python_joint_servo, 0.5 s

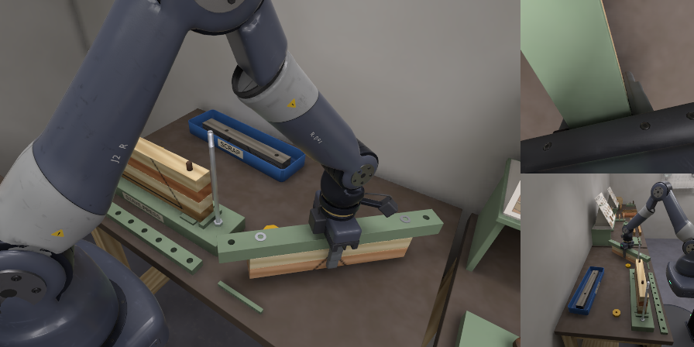R joints 32 47 90 0 43 12, 445 -238 836, 0 0 -100, -69 -72 0, 40. Torso joints 498. Base. Camera 26 -363 1363, 64 45 -62, 58 -81 2
arm.servo_j([0.554, 0.812, 1.578, -0.002, 0.749, 0.215])
arm.gripper.move(0.040)
torso.move(0.498)
base.move(0.000, 0.000, 0.000)

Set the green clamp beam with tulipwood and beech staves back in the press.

arm.servo_j([0.553, 0.711, 1.562, -0.002, 0.863, 0.217])
arm.gripper.move(0.030)
